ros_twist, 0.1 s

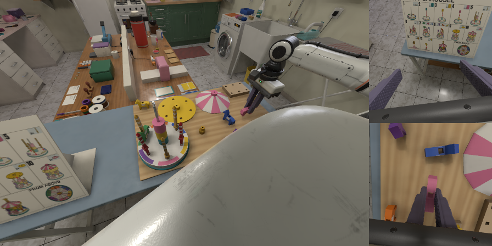R 275 -540 83, 0 0 -100, 94 -33 0, 17. L 234 419 351, 65 0 -76, 0 -100 0, 128. Base. Head -37 52. Camera 130 -46 498, 49 -38 -78, -61 -80 0

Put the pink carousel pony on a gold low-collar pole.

right_twist: {linear: {x: 0.020, y: 0.203, z: 0.207}, angular: {x: 0.00, y: 0.00, z: 0.00}}
right_gripper: {position: 0.000}
left_twist: {linear: {x: 0.000, y: 0.000, z: 0.000}, angular: {x: 0.00, y: 0.00, z: 0.00}}
left_gripper: {position: 0.128}
cmd_vel: {linear: {x: 0.000, y: 0.000}, angular: {z: 0.00}}
head: {pan: 0.00, tilt: 0.00}
